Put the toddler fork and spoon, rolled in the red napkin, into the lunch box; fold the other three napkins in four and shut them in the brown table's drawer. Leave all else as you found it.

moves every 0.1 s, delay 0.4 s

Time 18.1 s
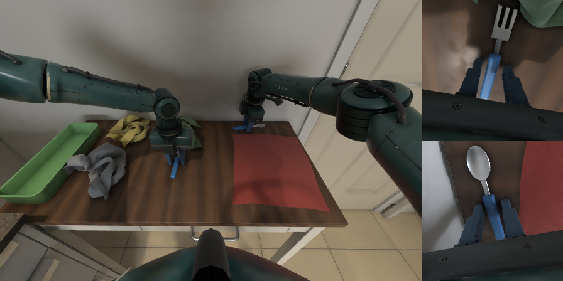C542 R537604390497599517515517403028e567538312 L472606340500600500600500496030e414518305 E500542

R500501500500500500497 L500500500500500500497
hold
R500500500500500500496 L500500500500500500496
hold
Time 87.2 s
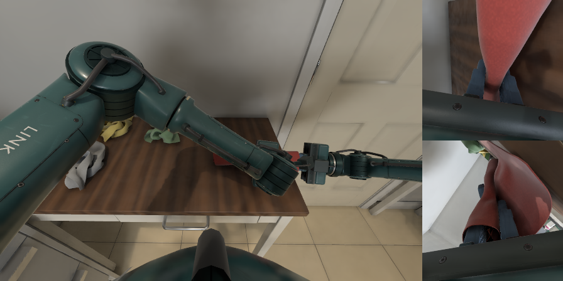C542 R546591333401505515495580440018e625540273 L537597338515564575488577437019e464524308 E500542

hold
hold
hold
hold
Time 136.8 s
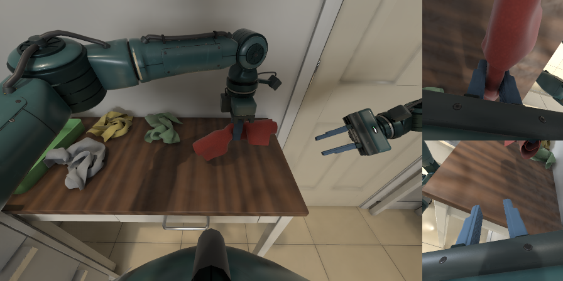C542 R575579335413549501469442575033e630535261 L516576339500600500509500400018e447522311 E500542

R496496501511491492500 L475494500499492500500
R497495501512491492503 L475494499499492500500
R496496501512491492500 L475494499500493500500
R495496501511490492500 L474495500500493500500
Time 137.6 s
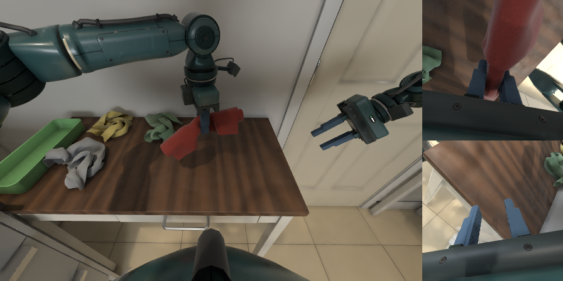C542 R571575335428569500436433539036e629532263 L494570339500600500532500405018e426519308 E500542

R485496502507487493500 L465498500499492500500e473500488
R484496503507487492500 L464498500500491500500e473501487
R482496503507488492500 L463499501500491500500e474502486
R482496504507488492503 L464499501500492500500
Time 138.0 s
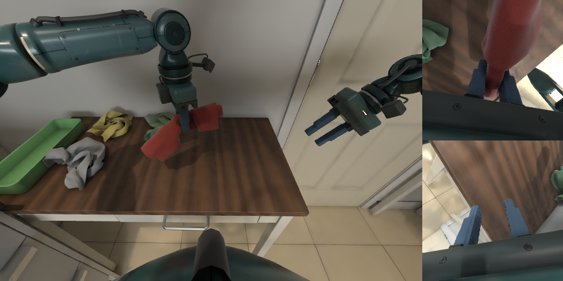C542 R567573336437577497423438518036e627529267 L480568339501600500544500410018e415518305 E500542

R482496504507488492500 L465498501500492500500
R483496504507488492500 L466498501500491500500
R484497503507487492500 L468499500500491501500
R485497503507487492500 L470499500500492501500
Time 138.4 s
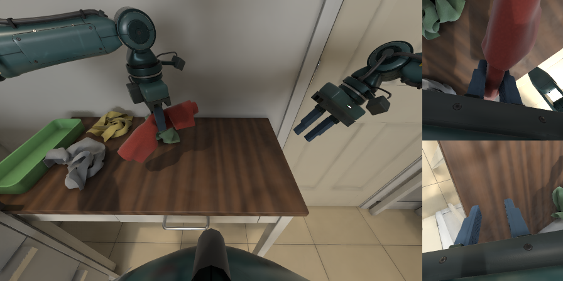C542 R559571337447585494415447496036e623524273 L464568340501600500555499417018e403519299 E500542

R486497503508488493500 L473499501500492500500
R488498503508488493500 L476499501500491500500e488500488
R491498503507487492500 L481499501500491500500e491498490
R494498503506488492500 L485499500500492500500
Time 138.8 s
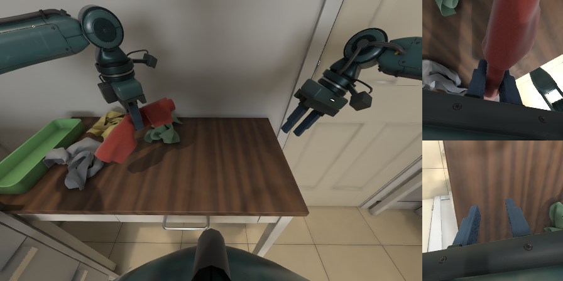C542 R552570339460591494412460474039e618519279 L450567340500600500566500425018e393521293 E500542

R496499502504493496500 L492500500
L498500500
hold
hold
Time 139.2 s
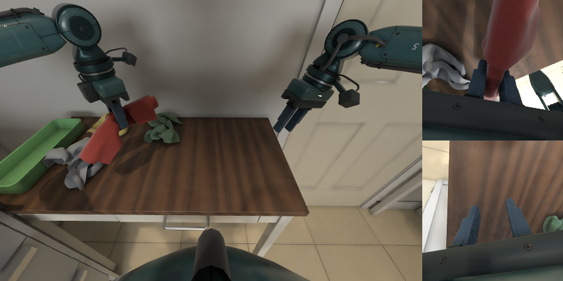C542 R547569340472596498415474454039e613516284 L440567340500600500575500434018e388521287 E500542

hold
hold
B500501500
B501503500
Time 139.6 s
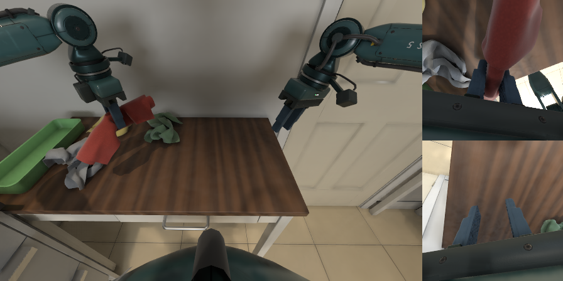C542 R547569340474596500417477450039e611515285 L439567340500600500576500435018e387521286 E500542

L499500500 B502504500
R500500500 B502506500
B502507500
B502508500
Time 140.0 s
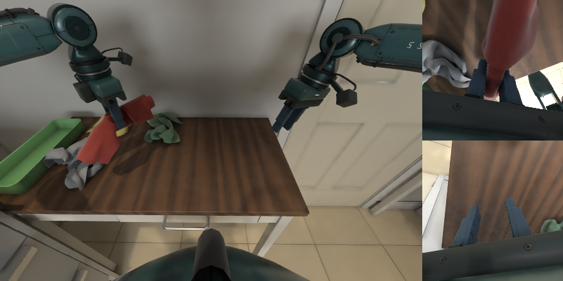C542 R547569340474596500417477450039e611515285 L439567340500600500576500435018e387521286 E500542

B502508500
B503509500
B503510500
B503510499
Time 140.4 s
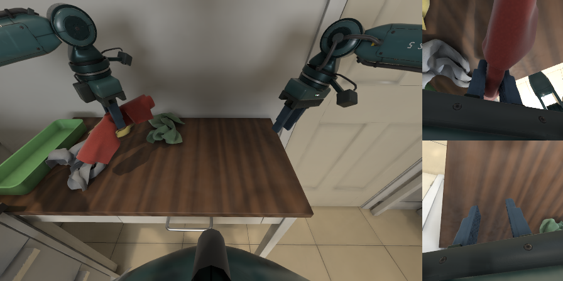C542 R547569340474596500417477450039e612515285 L439567340500600500576500435018e387521286 E500542

B503509499
B503509500
B503508500
B502507500
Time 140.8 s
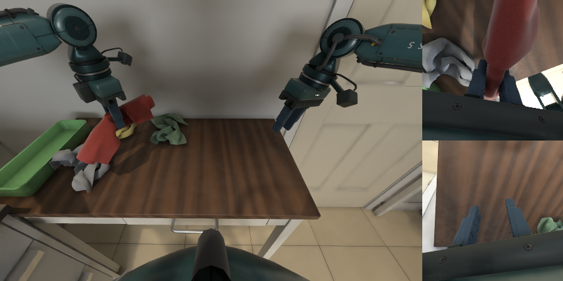C542 R547569340474596500417477450039e612515284 L439567340500600500576500435018e387521286 E500542

B502506500
L501499500500499500500 B501505500
L500500500 B501504500
hold
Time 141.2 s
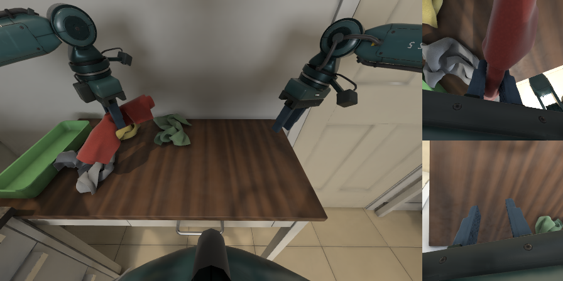C542 R547569340474596500417477450039e612515285 L439567340500600500576500435018e387521286 E500542

hold
B500501500
B501503500
B502506500
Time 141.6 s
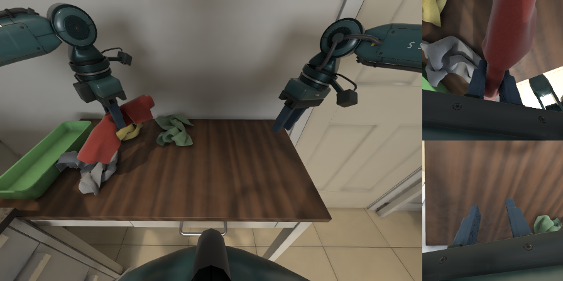C542 R547569340474596500417477450039e612515285 L439567340500600500577500436018e387521286 E500542

B502507500
B503508500
B503509500
B503509500
